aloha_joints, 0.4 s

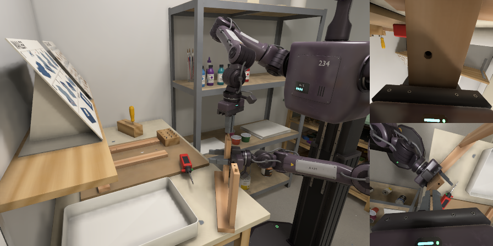R joints 125 32 -119 121 -68 20 66, 398 -119 248, 0 -2 -100, 94 34 0, 6. L joints 15 12 -82 87 51 -4 20, 461 -138 131, 88 -47 2, 47 88 -1, 59. Torso joints 785. Base. Camera 861 525 574, -36 -86 -36, -92 39 -1
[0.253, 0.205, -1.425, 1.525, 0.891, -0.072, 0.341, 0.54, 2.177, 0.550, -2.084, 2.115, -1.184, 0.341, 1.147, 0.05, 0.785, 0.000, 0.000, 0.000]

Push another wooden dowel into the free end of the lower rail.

[0.255, 0.205, -1.423, 1.526, 0.887, -0.075, 0.343, 0.45, 2.151, 0.544, -2.097, 2.106, -1.170, 0.313, 1.146, 0.00, 0.785, 0.000, 0.000, 0.000]
